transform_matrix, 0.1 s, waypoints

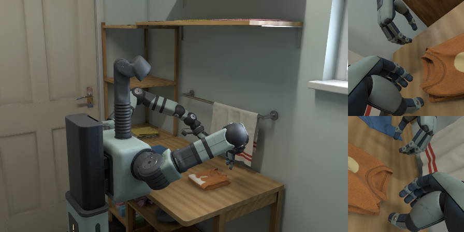R 562 -87 106, 4 7 -100, 52 85 8, 29, tips 12 19 105, 18 61 105, 3 61 106, -11 61 102. L 559 64 111, 3 -8 -100, -46 88 -9, 30, tips 12 -18 104, 18 -60 105, 3 -60 105, -11 -61 102. Base. Camera -518 -1143 726, 56 79 -25, 82 -58 1
right matrix: -0.855 0.516 0.042 0.562 0.518 0.853 0.067 -0.087 -0.002 0.079 -0.997 0.106; gripper: 0.029; thumb: 0.012 0.019 0.105; index: 0.018 0.061 0.105; middle: 0.003 0.061 0.106; ring: -0.011 0.061 0.102
left matrix: -0.886 -0.462 0.032 0.559 -0.463 0.883 -0.083 0.064 0.010 -0.088 -0.996 0.111; gripper: 0.030; thumb: 0.012 -0.018 0.104; index: 0.018 -0.060 0.105; middle: 0.003 -0.060 0.105; ring: -0.011 -0.061 0.102
base: 0.000 0.000 0.000

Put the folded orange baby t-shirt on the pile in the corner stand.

right matrix: -0.903 0.426 0.060 0.546 0.431 0.894 0.124 -0.081 -0.001 0.138 -0.990 0.094; gripper: 0.032; thumb: 0.012 0.017 0.105; ring: -0.011 0.062 0.102
left matrix: -0.938 -0.344 0.040 0.545 -0.346 0.927 -0.141 0.060 0.011 -0.146 -0.989 0.101; gripper: 0.033; thumb: 0.012 -0.017 0.104; index: 0.018 -0.062 0.105; middle: 0.003 -0.062 0.105; ring: -0.011 -0.062 0.102
